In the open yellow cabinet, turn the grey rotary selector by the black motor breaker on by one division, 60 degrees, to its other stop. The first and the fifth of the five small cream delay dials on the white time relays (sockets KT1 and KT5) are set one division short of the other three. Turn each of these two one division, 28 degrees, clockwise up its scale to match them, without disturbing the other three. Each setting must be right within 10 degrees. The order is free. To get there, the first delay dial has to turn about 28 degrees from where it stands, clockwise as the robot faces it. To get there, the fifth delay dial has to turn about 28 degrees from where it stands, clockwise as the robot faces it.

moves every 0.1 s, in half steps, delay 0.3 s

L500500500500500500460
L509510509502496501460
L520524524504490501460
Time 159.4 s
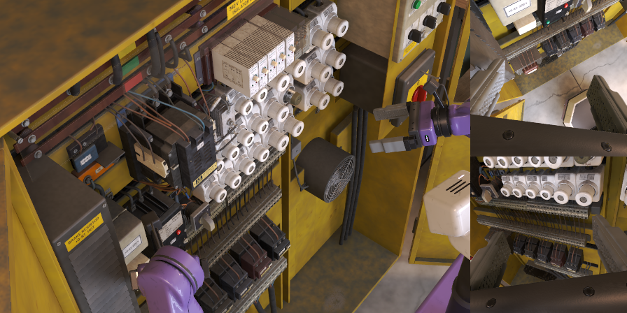C548 R560782517408533519522506597094e670824498 L458756413486581557598504518094e482771326

L533546543508482503480
L544564563512474504500
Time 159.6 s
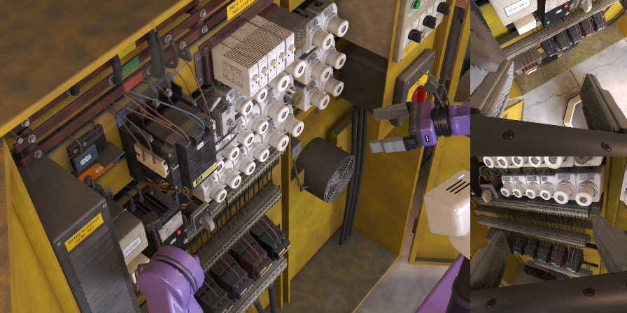C548 R560782517408533519522506597094e670824498 L458756414485581557598504519041e482771326

L548578578515470506500
L550584586517466507500
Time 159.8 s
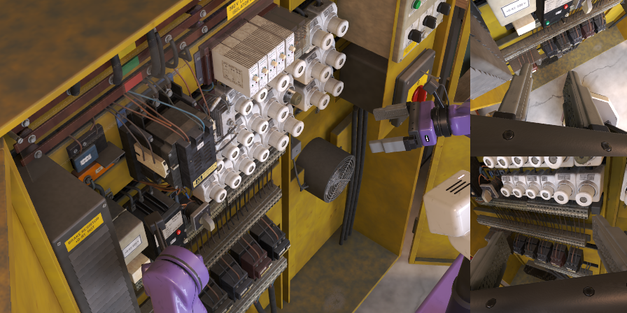C548 R560782517408534519522506597094e670824498 L460759416483580558597504522034e482773325

L545586593519468508500
L540586596519468508500
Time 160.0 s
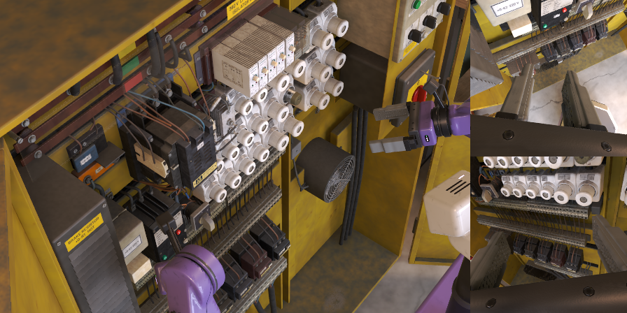C548 R560782517408534519522506597094e670824498 L463764422477578559595505530034e481775324

L533584599519468508500
L527584602519470508500
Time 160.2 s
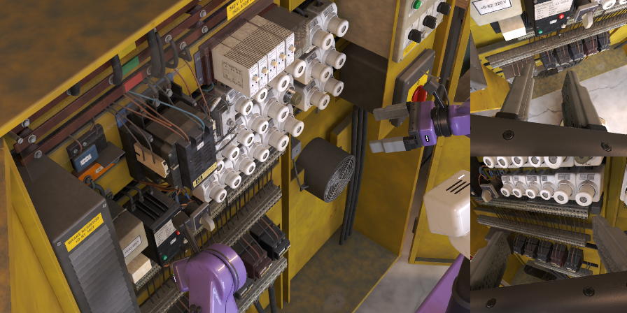C548 R560782517408534519522506597094e670824498 L468773430468573560591506541034e480776325

L523584604519470508500
L519584606519472508500
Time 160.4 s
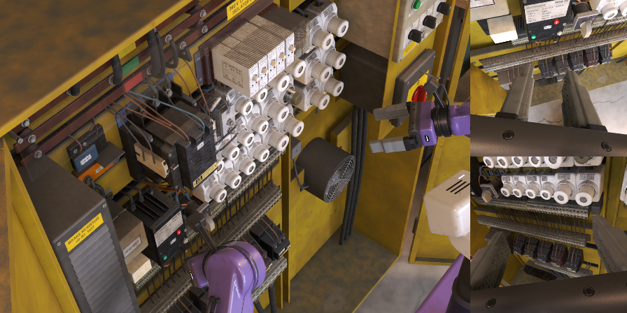C548 R560782517408534519522506597094e670824498 L470778436463571560588506547034e478775328

L516584606519472508500
L513582607519472508500
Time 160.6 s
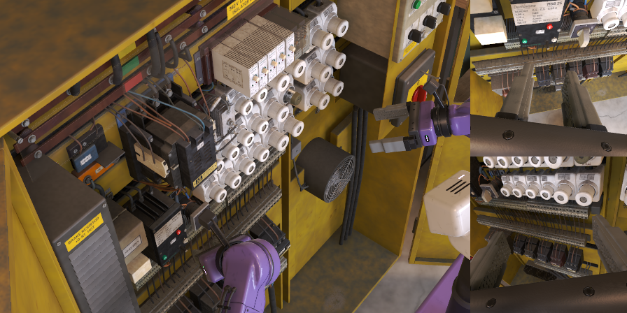C548 R560783517408534519522506597094e670824498 L472786446455566560582505556034e477774333

L510578605516472509500
L507572598516474509500
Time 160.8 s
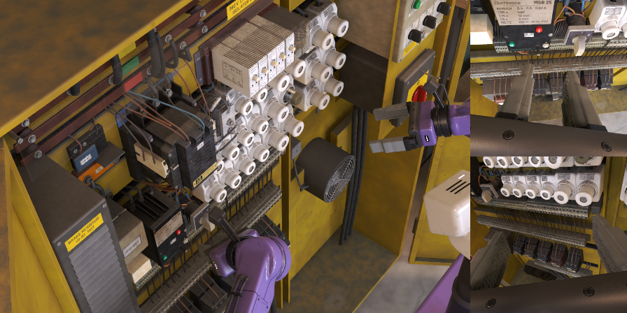C548 R560783517408534519522506597094e670824498 L473791452450563560579504561034e476772341

L506562585514478508500
L505552569513482506500
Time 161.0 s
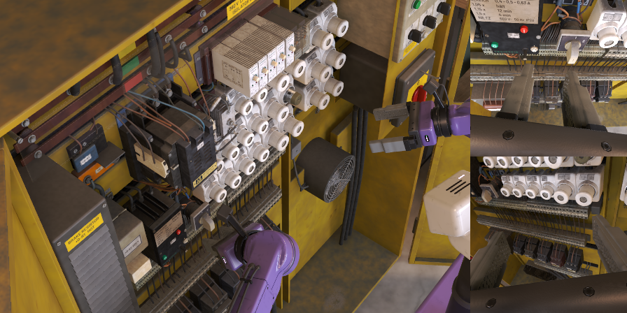C548 R560783517408534519522506597094e670824498 L474797461445559559574503567034e476770350

L501536547
L499518526
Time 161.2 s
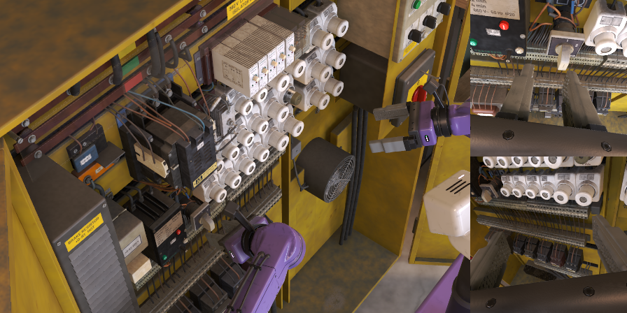C548 R560783517408534519522506597094e670824498 L475802468440556557570502572034e476769359

L498508510502496501500
hold
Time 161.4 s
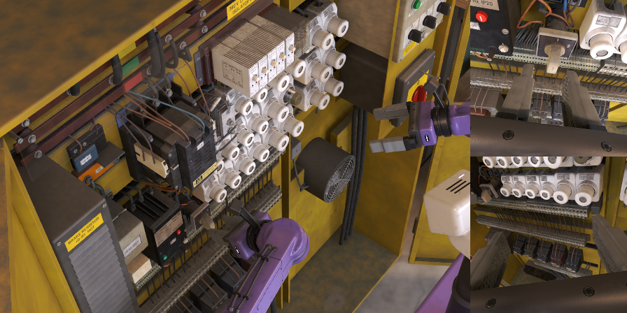C548 R560783517408534519522506597094e670824498 L475806473437553556567500575034e477769365

L500500500
hold
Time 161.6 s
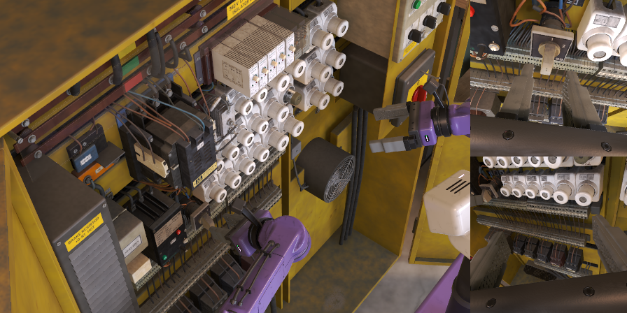C548 R560783517408534519522506597094e670824498 L475807474436553556566500575034e477769367

L499500502
L487504508
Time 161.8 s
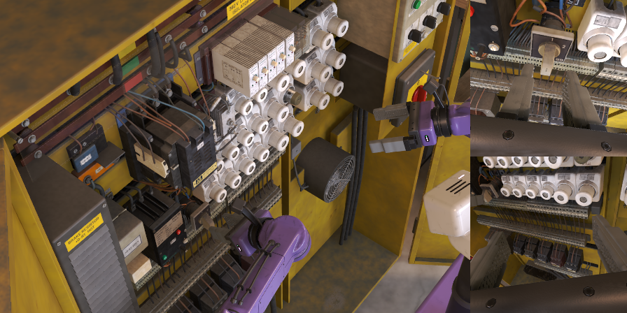C548 R560783517408534519522506597094e670824498 L475807474436553555565500576034e477769367

L475510514
L468518521
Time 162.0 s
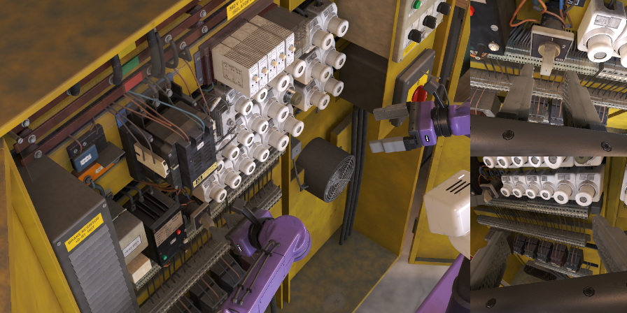C548 R560783517408534519522506597094e670824498 L475807474436553555565500576034e477769367

L468524524
L472522522
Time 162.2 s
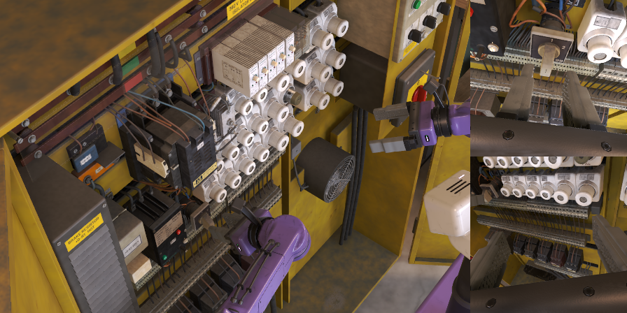C548 R560782517408533519522506597094e670824498 L474807475435553555565500576034e477769368

L481516516
L489510509
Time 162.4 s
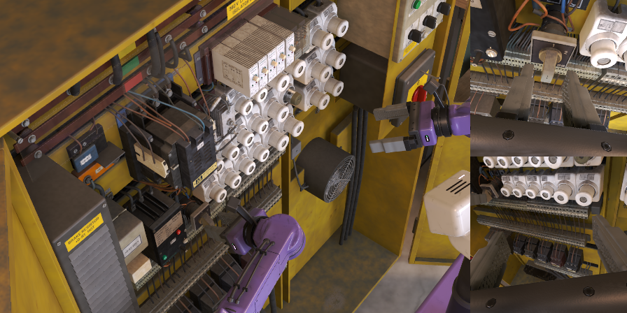C548 R560783517408534519522506597094e670824498 L470810478436553555565500576034e476771369

L495504504
hold
